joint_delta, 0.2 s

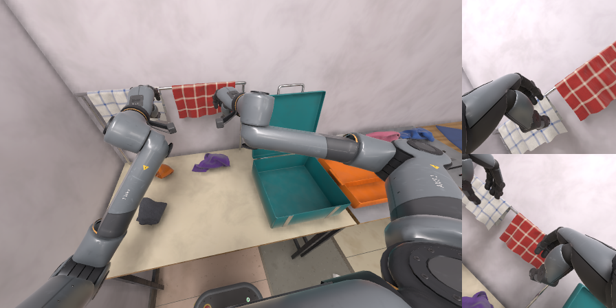R joints 57 62 -56 123 17 -58 72, 633 -66 396, 53 14 -83, 80 23 55, 33, tips 17 24 123, 26 72 124, 6 75 124, -15 73 121. L joints 26 23 -21 119 -18 -61 42, 656 154 425, 76 2 -65, -65 -1 -76, 36, tips 17 -20 124, 26 -73 125, 6 -72 125, -15 -73 121. Torso joints 724. Base. Head -10 45. Camera 131 -14 681, 70 -12 -71, -17 -98 0

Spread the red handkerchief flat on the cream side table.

R512490518460474483518499t500499500i500500500m500499500r500499500 L525475480456439543532499t499499500i500501500m500500500r500500500 T501 B500500500
